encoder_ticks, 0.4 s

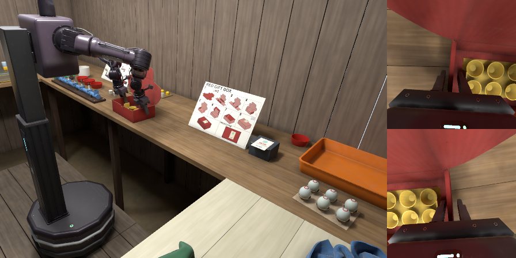R joints 75 40 -106 98 -54 -29 142, 493 -160 57, 29 0 -96, 1 -100 0, 28. L joints 70 29 -100 93 -61 -33 149, 492 91 56, 29 1 -96, 1 -100 0, 28. Torso joints 819. Base. Camera -384 -1446 698, 65 62 -44, 71 -70 6
2897,2506,837,3164,1431,1715,3660,28,2849,2379,905,3103,1351,1672,3740,28,819,0,0,2048

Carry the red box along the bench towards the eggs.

2897,2506,838,3164,1430,1716,3660,7,2849,2379,904,3102,1351,1672,3740,7,819,0,0,2048
